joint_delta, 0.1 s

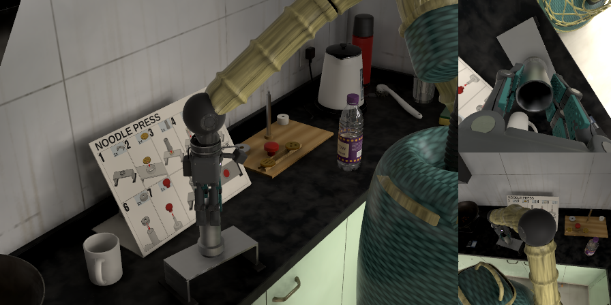R joints 153 -9 57 109 -22 -50 20, 461 260 981, -1 1 -100, -76 65 2, 44. Torso joints 499. Base. Camera -529 912 1770, 71 -51 -48, -60 -80 -3

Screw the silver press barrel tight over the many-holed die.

R556459458501593520673490 B500500500
